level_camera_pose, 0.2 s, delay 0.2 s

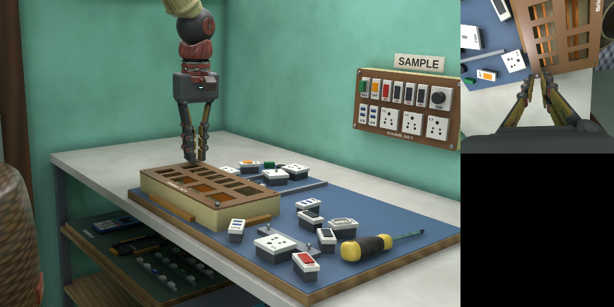R -71 296 1157, 0 100 1, -89 1 -45, 15. Camera 380, 1 25 97, 100 -2 0
R482574539500600501411501455015

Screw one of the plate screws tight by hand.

R481574538500600501483501401015
